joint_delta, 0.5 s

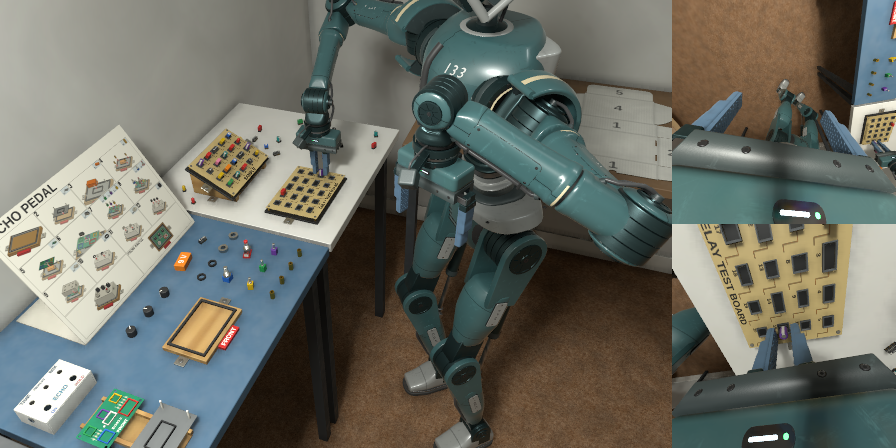R joints 82 74 -118 126 -115 64 6, 304 -305 889, 0 0 -100, 80 -60 0, 19. L joints 125 83 -92 127 -66 112 -105, 292 338 1209, 0 0 -100, 43 -90 0, 110. Torso joints 486. Base. Camera 628 986 1817, -20 -74 -65, -95 30 -4

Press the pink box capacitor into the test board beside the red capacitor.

R546645542532563563369500
